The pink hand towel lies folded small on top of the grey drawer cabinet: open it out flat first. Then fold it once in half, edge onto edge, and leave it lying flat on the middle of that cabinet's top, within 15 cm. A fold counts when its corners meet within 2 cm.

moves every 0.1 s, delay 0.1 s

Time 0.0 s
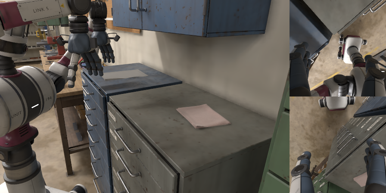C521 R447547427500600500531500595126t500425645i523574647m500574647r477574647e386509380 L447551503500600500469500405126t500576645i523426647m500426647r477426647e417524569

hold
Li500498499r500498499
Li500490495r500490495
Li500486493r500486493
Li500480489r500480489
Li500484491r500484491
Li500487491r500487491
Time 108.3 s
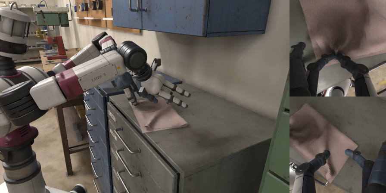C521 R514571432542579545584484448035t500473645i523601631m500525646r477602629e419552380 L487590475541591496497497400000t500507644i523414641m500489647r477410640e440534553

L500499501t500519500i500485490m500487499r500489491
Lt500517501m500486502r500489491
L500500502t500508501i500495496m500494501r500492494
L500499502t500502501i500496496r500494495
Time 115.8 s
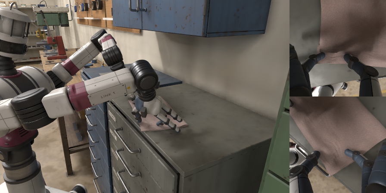C521 R506591428513589544594503467058t500448645i523601631m500523646r477602629e423559387 L487591478537593509525500403043t500523645i523400632m500462646r477398629e440530548

hold
R501502499
hold
hold
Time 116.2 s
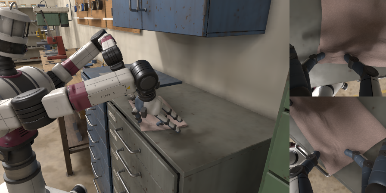C521 R506591427513589544594503467058t500448645i523601631m500523646r477602629e423559387 L486591478537593509525500403043t500524645i523400632m500462646r477398629e440530548

R501499499 L500499501
R500495500 L500495501
R500492501m500503501 L501491500
R498489500 L501488499
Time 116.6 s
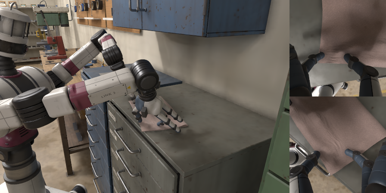C521 R506590427513589544594503467060t500448645i523601631m500525647r477602629e423558388 L487590478536593509526500403046t500524645i523400632m500460646r477398629e440530548

R497487499 L505485496
R496486496 L511482493
R494485494e497496492 L518480488
R491483491 L523481485
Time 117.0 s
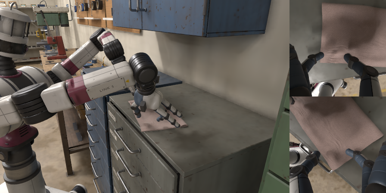C521 R505585427513589544594503467061t500448645i523601631m500526647r477602629e422555389 L489584477536593509525500403047t500524645i523400632m500459646r477398629e440528546

R489483489 L526487483
R488482488 L527494482499500499500
R489483489 L529498481
R490485490 L531500480
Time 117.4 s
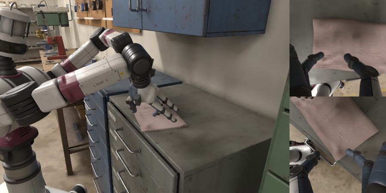C521 R500576422513589544594503467061t500448645i523601631m500526647r477602629e419551380 L501578469536593509526499403047t500524645i523400632m500459646r477398629e444528533

R491488491 L532500479
R493491493 L531500480499500499500
R496495497 L526500483
L520501488
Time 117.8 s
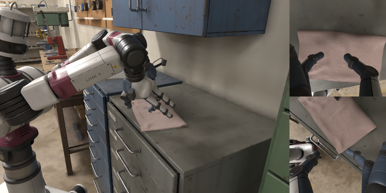C521 R497572419513589544594503467061t500448645i523601631m500526647r477602629e418550376 L512578461536593509526499403047t500524645i523400632m500459646r477398629e448530523

L511501493
hold
hold
hold
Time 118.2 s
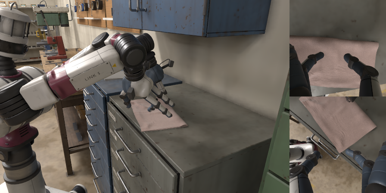C521 R497571418513589544594503467061t500448645i523601631m500526647r477602629e417549376 L518578458537593508526498403047t500524645i523400632m500459646r477398629e449532517

hold
R500501499 L500507499
L500514499
L499520499
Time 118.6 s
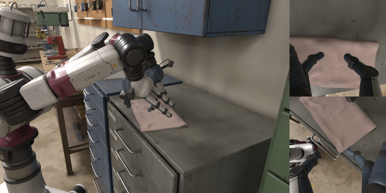C521 R497571418513589544594503467061t500448645i523601631m500526647r477602629e417549376 L518579458537593508526498403047t500524645i523400632m500459646r477398629e449532517

L499520499
L499518500
L499515500
L500513500
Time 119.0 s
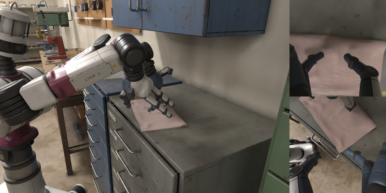C521 R497572418513589544594503467061t500448645i523601631m500526647r477602629e417549376 L517587458537593508526498403047t500524645i523400632m500459646r477398629e451534519

L500511500
L500508500
hold
L501503500
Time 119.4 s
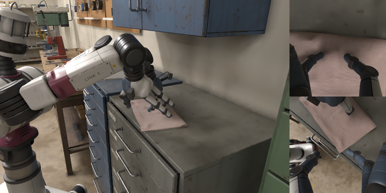C521 R496572418513589544594503467061t500448645i523601631m500526647r477602629e417549376 L517591458537592508526498403047t500524645i523400632m500459646r477398629e451536519

L502503500m500499501
L504502501m500498501
L507502502m500498502
L510503503
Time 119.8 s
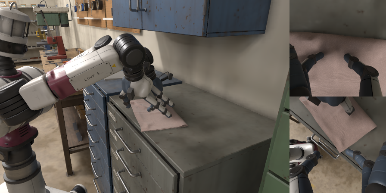C521 R496572418513589544594503467061t500448645i523601631m500526647r477602629e417549376 L518591458537592509526499403047t500524645i523400632m500459646r477398629e452536519

L510503503m500498502
L507503503
L505503502m500500501
Lm500501500
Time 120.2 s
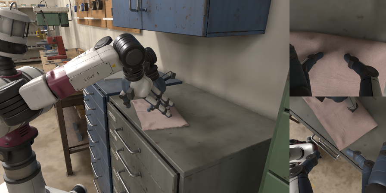C521 R496572418513589544594503467061t500448645i523601630m500526647r477602629e417549376 L521591459537593509526499403048t500524645i523400632m500458648r477398629e452537518

Lm500501498
Lm500502498
Lm500503497
hold
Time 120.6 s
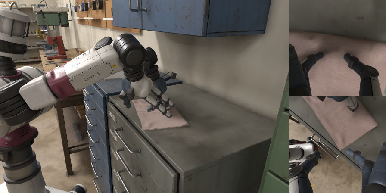C521 R496572418513589544594503467061t500448645i523601630m500526647r477602629e417549376 L521591459537593509526499403047t500524645i523400632m500459646r477398629e452537518

Lm500501500
Lm500499502
Lm500498502
hold
L501502500502500501500m500497502
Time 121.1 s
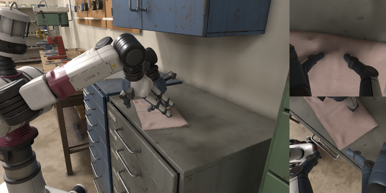C521 R496571418513589544594503467061t500448645i523601630m500526647r477602629e417549376 L521591459537592508526498403045t500523645i523400632m500461646r477398629e452537518

hold
L503502501m500496502
L505503502
L508503503
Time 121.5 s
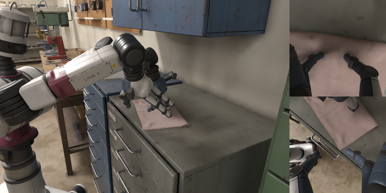C521 R496571418513589544594503467061t500448645i523601630m500526647r477602629e417549376 L522591459537593510526500403047t500523645i523400632m500459647r477398629e453538517

L510503503m500498500
L512503504m500499500
L512503504500500500500m500501499
L512503504m500502499
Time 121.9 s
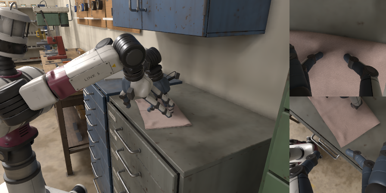C521 R496572418513589544594503467061t500448645i523602630m500526647r477602629e417549376 L526591461536593510526500403048t500523645i523400632m500457647r477398629e453539515

R501500500 L511503503m500503499
L509503503t500501501m500501500
L506502502
L504502502
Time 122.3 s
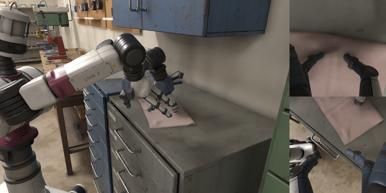C521 R496572418513589544594503467061t500448645i523602630m500526647r477602629e417549376 L529591461536593510526500403045t500523644i523400632m500460646r477398629e454540514

L502503501
hold
hold
R494498497 L501498500
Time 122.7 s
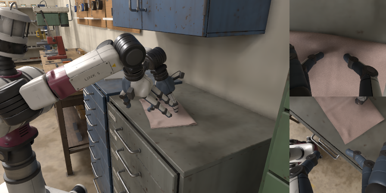C521 R496571418513589544594503467061t500448645i523602630m500526647r477602629e417549376 L530591462537593510526500403046t500523645i523400632m500459646r477398629e454541514

R487496494 L501494500
R481494491 L500488500
R477493490e489501472 L498484500
R476492490 L495480503
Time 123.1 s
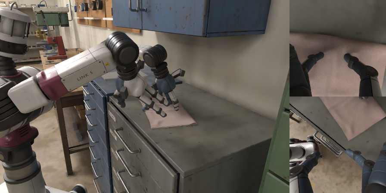C521 R491570416513589544594503467061t500448645i523602630m500526647r477602629e414549369 L530588462536593510526500403047t500524645i523400632m500459646r477398629e454540513

R475492489 L490477506
R474492488 L482474510
R474491488 L476473513
R475491489 L472477516
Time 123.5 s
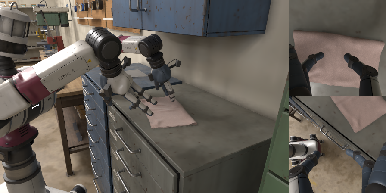C521 R480566411513589544594502467061t500448645i523602630m500526647r477602629e408549357 L524578465537592510526500403047t500524645i523400632m500459646r477398629e451535517

R476492490 L470483518
R478494490e487502483 L465487521
R480494491e490504486 L460488525
R484495493e492501490 L455489528
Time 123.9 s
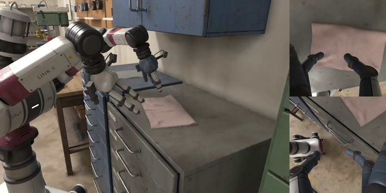C521 R470563406513589544594503467061t500448645i523602630m500526647r477602629e401548348 L511570473537592510526500403047t500524645i523400632m500459646r477398629e445528530

R488496495 L453491530
L454493529
R498500499 L457494527
L465495522e486504529
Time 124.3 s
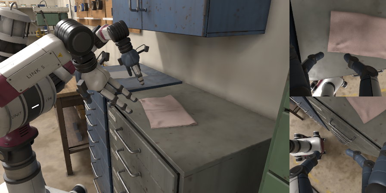C521 R466562405513589544594503467061t500448645i523602630m500526647r477602629e398548345 L489566486537592510526500403047t500524645i523400632m500459646r477398629e434525551

L474496517
L486498510
hold
hold
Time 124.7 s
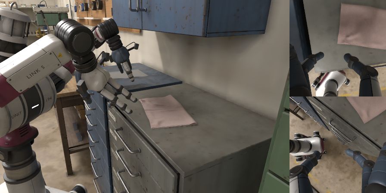C521 R466562405512589544594503467061t500448645i523602630m500526647r477602629e398548345 L482565491537592510526500403047t500524645i523400632m500459646r477398629e431526557

L500501499
hold
L500500500
hold
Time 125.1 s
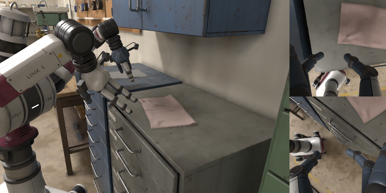C521 R466562405512589544594503467061t500448645i523602630m500526647r477602629e398548345 L482565491536593510526500403047t500524645i523400632m500459646r477398629e431526557

hold
hold
hold
hold
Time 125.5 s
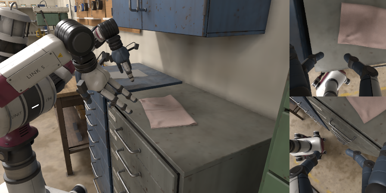C521 R466562405512589544594503467061t500448645i523602630m500526647r477602629e398548345 L482565491536593510526501403047t500524645i523400632m500459646r477398629e431526557

hold
hold
hold
hold
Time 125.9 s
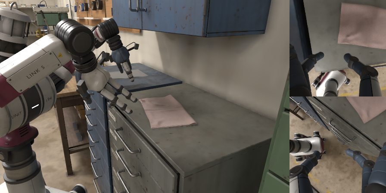C521 R466562405513589544594503467061t500448645i523602630m500526647r477602629e398548345 L482565491536593510526501403047t500524645i523400632m500459646r477398629e431526557

done
